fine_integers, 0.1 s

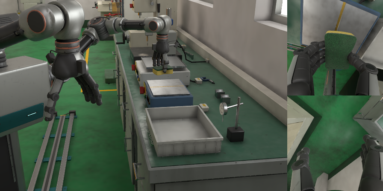R 661 -124 362, 0 0 -100, 0 100 0, 126, tips 0 -75 145, 23 74 147, 0 74 147, -23 74 147. L 321 739 217, 0 0 -100, 87 -50 -1, 46, tips 0 36 145, 23 -28 147, 0 -28 147, -23 -28 147. Base. Camera 1326 -639 696, -59 72 -35, 77 63 0
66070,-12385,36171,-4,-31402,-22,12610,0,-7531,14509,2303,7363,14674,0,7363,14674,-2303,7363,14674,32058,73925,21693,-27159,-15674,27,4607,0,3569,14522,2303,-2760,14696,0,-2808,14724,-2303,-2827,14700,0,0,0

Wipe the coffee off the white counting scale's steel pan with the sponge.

65903,-12308,36295,-4,-31425,-4,12610,0,-7528,14510,2303,7360,14675,0,7360,14675,-2303,7360,14675,31917,73989,21691,-27179,-15686,7,3102,0,3038,14433,2303,-2408,14610,0,-2450,14636,-2303,-2542,14649,-2267,2072,-130
